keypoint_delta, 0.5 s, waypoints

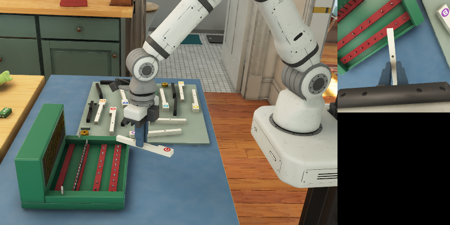R -46 591 940, 1 100 0, 43 0 90, 11. Camera 1571, 2 47 88, 100 -5 0

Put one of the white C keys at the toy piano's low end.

R398506364513500506485500492
